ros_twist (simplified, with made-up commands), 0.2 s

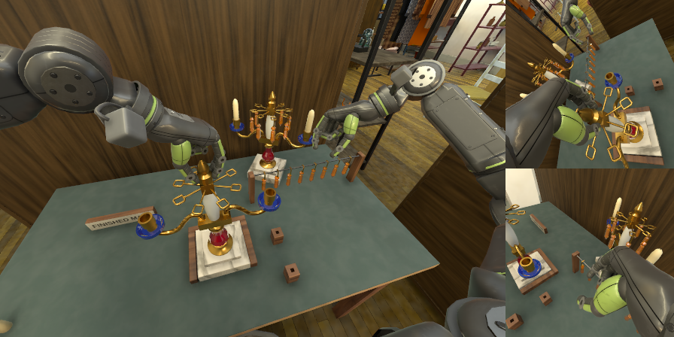R 441 -305 280, -25 43 -87, 87 50 0, 20, tips 15 22 125, 15 71 126, 7 44 74, -10 40 66, -22 39 60. L 383 -2 317, 0 0 -100, -38 92 0, 19, tips 15 -30 124, 24 -65 125, 6 -63 125, -10 -41 59, -21 -40 53. Base. Head -15 42. Camera 103 -23 571, 72 -19 -67, -26 -97 0

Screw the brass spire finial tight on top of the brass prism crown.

right_twist: {linear: {x: 0.000, y: 0.000, z: 0.000}, angular: {x: 0.00, y: 0.00, z: 0.00}}
right_gripper: {position: 0.020}
right_thumb: {thumb_x: 0.000, thumb_y: 0.000, thumb_z: 0.000}
right_index: {index_x: 0.000, index_y: 0.000, index_z: 0.000}
right_middle: {middle_x: 0.000, middle_y: 0.000, middle_z: 0.000}
right_ring: {ring_x: 0.000, ring_y: 0.000, ring_z: 0.000}
right_little: {little_x: 0.000, little_y: 0.000, little_z: 0.000}
left_twist: {linear: {x: 0.000, y: 0.000, z: 0.000}, angular: {x: 0.02, y: 0.00, z: -1.78}}
left_gripper: {position: 0.004}
left_thumb: {thumb_x: 0.000, thumb_y: 0.000, thumb_z: 0.000}
left_index: {index_x: 0.000, index_y: 0.000, index_z: 0.000}
left_middle: {middle_x: 0.000, middle_y: 0.000, middle_z: 0.000}
left_ring: {ring_x: 0.000, ring_y: -0.003, ring_z: -0.005}
left_little: {little_x: -0.001, little_y: -0.003, little_z: -0.005}
cmd_vel: {linear: {x: 0.000, y: 0.000}, angular: {z: 0.00}}
head: {pan: 0.00, tilt: 0.00}
